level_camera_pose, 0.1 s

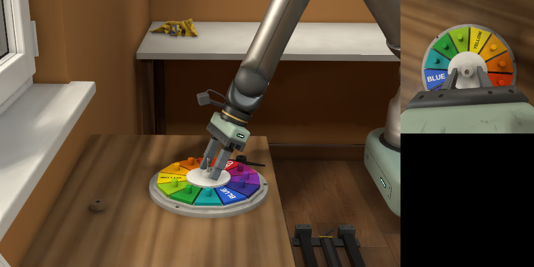R 23 556 1190, -41 90 -16, -36 0 93, 46. Base. Camera 603, 0 37 93, 100 0 0
R506639548459590484464500593046 B500500500

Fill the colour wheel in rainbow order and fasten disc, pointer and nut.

R508636550461591485463500593046
